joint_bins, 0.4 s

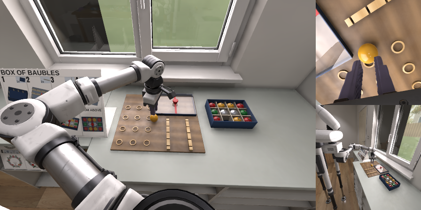R joints -78 101 88 112 79 88 59, 665 160 85, 0 0 -100, -100 6 0, 20. Torso joints 546. Base. Head 16 45. Camera 248 22 560, 68 19 -71, 28 -96 0

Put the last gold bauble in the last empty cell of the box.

128 128 130 121 120 127 94 118 128 128 128 128 128 128
